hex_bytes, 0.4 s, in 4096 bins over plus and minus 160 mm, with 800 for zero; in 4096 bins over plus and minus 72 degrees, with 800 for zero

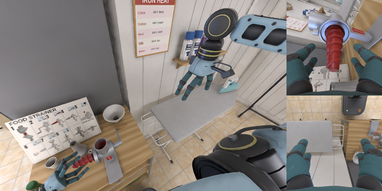R 205 257 321, 0 100 0, -88 0 -47, 112, tips 19 -66 131, 19 66 131, -19 66 131, -19 -66 131. L -317 589 148, 65 8 75, 15 96 -22, 82, tips 19 49 131, 19 -49 131, -19 -50 131, -19 50 131. Base. Camera 748, 0 67 74, 100 0 0

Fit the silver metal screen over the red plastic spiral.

7FF8077FE80080080000080080080080080080080080080080080080077B7F06537BA7EC80C455800800800800800800800800800800800800800800800
